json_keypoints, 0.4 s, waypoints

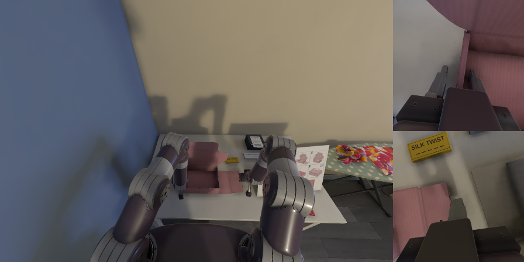R 472 -300 812, 47 -4 -88, -1 -100 4, 0. L 467 117 808, 56 13 -82, -1 -99 -16, 46. Base. Camera 24 0 1653, 73 1 -69, 2 -100 0
{"right": {"points": [415.7, -295.4, 917.8, 472.1, -290.1, 811.5, 471.9, -310.1, 812.2]}, "left": {"points": [399.4, 101.1, 906.3, 466.7, 84.4, 803.1, 467.1, 149.1, 813.7]}, "base": [0.0, 0.0, 0.000]}

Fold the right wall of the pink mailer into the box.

{"right": {"points": [415.2, -288.5, 911.7, 472.2, -278.3, 806.1, 472.3, -298.5, 806.2]}, "left": {"points": [399.4, 100.3, 900.4, 468.8, 84.4, 798.4, 468.8, 149.1, 809.3]}}
